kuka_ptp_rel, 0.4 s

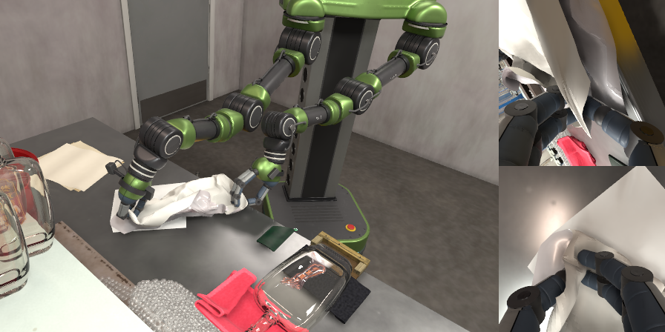R joints 39 63 43 -10 -69 162, 626 -748 782, -25 -25 -94, -87 48 10, 0, tips 0 -4 146, 12 5 148, -12 5 147. L joints -55 69 26 -15 -76 -20, 594 -469 786, 43 -70 -57, 10 66 -74, 0, tips 0 6 143, 12 -6 146, -12 -4 146. Torso joints 335. Camera 1350 -570 1403, -83 13 -55, 11 99 7

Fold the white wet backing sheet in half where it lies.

R: PTP_REL {A1 0.00, A2 0.03, A3 -0.09, A4 -0.01, A5 0.05, A6 0.01}
L: PTP_REL {A1 -0.09, A2 0.80, A3 -3.17, A4 -0.48, A5 2.29, A6 0.64}
